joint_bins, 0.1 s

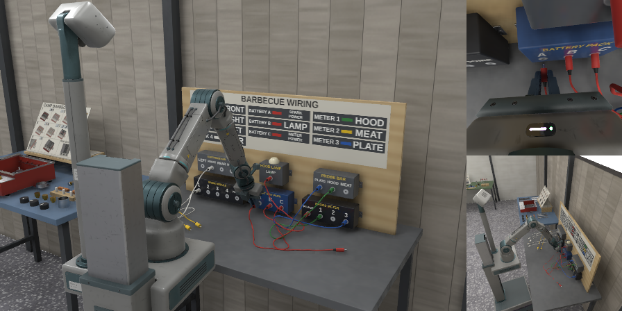R joints 4 45 -2 104 46 -1 -41, 683 -59 49, 52 -7 -85, -16 -99 -1, 12. Torso joints 549. Camera -1039 -737 773, 88 40 -27, 41 -91 -2

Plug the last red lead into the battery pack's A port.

126 129 126 125 128 130 129 0 128
